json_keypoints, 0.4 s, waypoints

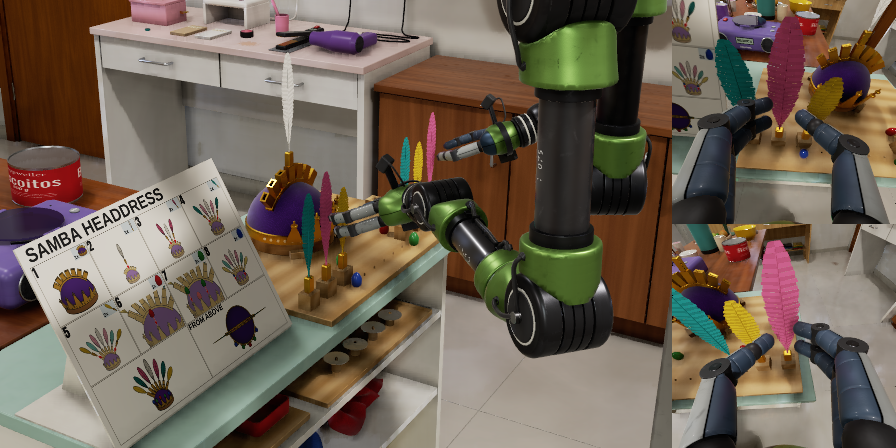R 428 -486 159, 91 -11 -41, -12 -99 0, 21, tips 0 -20 145, 12 19 147, -12 18 147. L 477 -97 159, 91 -10 -41, -11 -99 0, 24, tips 0 21 146, 12 -20 147, -12 -20 147. Base. Camera -159 1366 816, 38 -84 -39, -91 -41 0
{"right": {"points": [319.5, -472.6, 208.3, 430.6, -465.4, 159.0, 425.7, -506.1, 159.0], "thumb": [0.0, -19.5, 145.2], "index": [11.5, 18.5, 146.6], "middle": [-11.5, 18.5, 146.9]}, "left": {"points": [367.6, -84.3, 207.5, 474.0, -118.7, 158.6, 479.1, -74.7, 158.7], "thumb": [0.0, 21.0, 145.6], "index": [11.5, -20.4, 146.9], "middle": [-11.5, -20.4, 146.9]}, "base": [0.0, 0.0, 0.000]}

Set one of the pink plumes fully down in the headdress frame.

{"right": {"points": [319.8, -472.4, 123.9, 430.9, -465.2, 74.5, 426.0, -505.9, 74.6], "thumb": [0.0, -18.8, 145.2], "index": [11.5, 18.1, 146.5], "middle": [-11.5, 18.6, 146.8]}, "left": {"points": [367.3, -83.6, 122.8, 473.7, -118.0, 73.9, 478.7, -74.1, 74.0], "thumb": [0.0, 21.8, 145.8], "index": [11.5, -20.3, 147.0], "middle": [-11.5, -20.3, 147.0]}, "base": [0.1, 0.0, 0.000]}
